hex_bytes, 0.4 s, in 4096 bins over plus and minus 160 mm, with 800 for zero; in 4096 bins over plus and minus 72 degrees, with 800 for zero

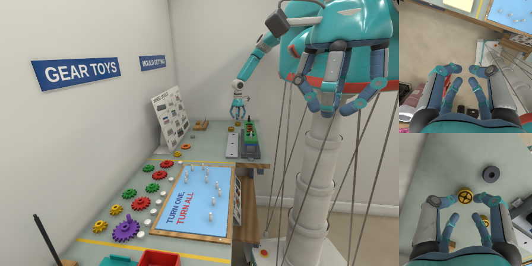R 237 410 1272, 1 100 0, -33 0 -94, 41, tips 0 -27 124, 28 0 124, 0 27 124, -27 0 123. L 179 78 265, -1 100 0, -76 0 65, 21, tips 0 18 123, 18 0 123, 0 -17 123, -17 0 123. Base. Camera 477, -3 37 93, 100 7 0

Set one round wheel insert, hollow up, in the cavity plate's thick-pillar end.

7F68029358008008009898007C17F38438007F380083F7F47BD800801800800800800800800D41800800800800800800800800800800800800800800800
